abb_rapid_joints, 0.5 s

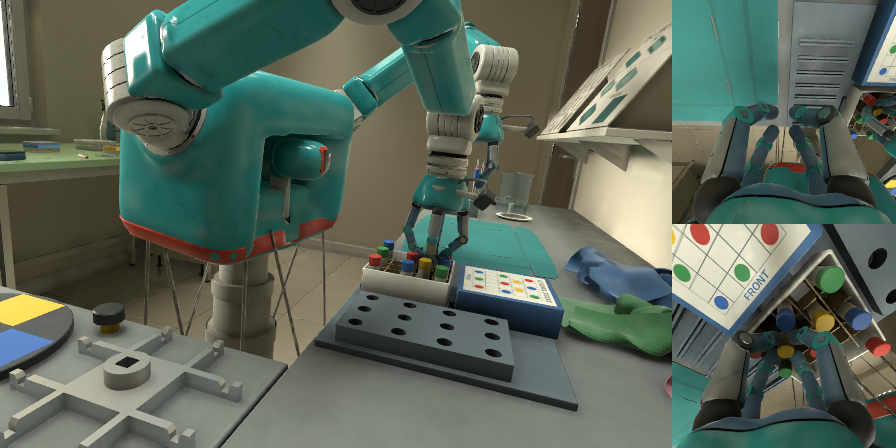R joints 119 29 -102 102 116 -62 -102, 378 -10 71, -3 -1 -100, -99 -13 3, 19, tips 0 -14 123, 16 0 123, 0 18 123, -16 0 123. L joints 135 63 -117 115 -53 68 24, 395 193 177, -2 -1 -100, 81 -59 -1, 21, tips 0 17 123, 17 0 123, 0 -17 123, -17 0 123. Torso joints 338. Base. Camera 508 -655 250, -42 88 -22, 89 44 8
T_ROB_R: MoveAbsJ [119.3,28.9,-102.5,102.4,115.8,-62.2,-101.5], vmax, fine, tool0;
T_ROB_R: g_MoveTo 18.7;
T_ROB_R: Set_thumb [0.0,-14.3,122.6];
T_ROB_R: Set_index [15.5,0.0,123.2];
T_ROB_R: Set_middle [0.0,17.8,122.7];
T_ROB_R: Set_ring [-15.7,0.0,123.1];
T_ROB_L: MoveAbsJ [135.3,62.6,-116.9,115.5,-53.2,67.6,24.2], vmax, fine, tool0;
T_ROB_L: g_MoveTo 20.8;
T_ROB_L: Set_thumb [0.0,17.0,123.2];
T_ROB_L: Set_index [17.5,0.0,123.0];
T_ROB_L: Set_middle [0.0,-17.2,123.3];
T_ROB_L: Set_ring [-17.3,0.0,122.8];
Set_torso [338.2];
Set_base [0.0,0.0,0.0];

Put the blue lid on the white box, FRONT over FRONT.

T_ROB_R: MoveAbsJ [120.1,29.8,-101.2,102.5,116.8,-63.7,-101.8], vmax, fine, tool0;
T_ROB_R: g_MoveTo 30.9;
T_ROB_R: Set_thumb [0.0,-21.3,122.6];
T_ROB_R: Set_index [22.1,0.0,123.2];
T_ROB_R: Set_middle [0.0,22.5,122.8];
T_ROB_R: Set_ring [-22.2,0.0,123.1];
T_ROB_L: g_MoveTo 21.0;
T_ROB_L: Set_thumb [0.0,17.1,123.4];
T_ROB_L: Set_index [17.6,0.0,122.9];
T_ROB_L: Set_middle [0.0,-17.4,123.3];
T_ROB_L: Set_ring [-16.8,0.0,123.2];
Set_base [0.2,0.0,0.0];
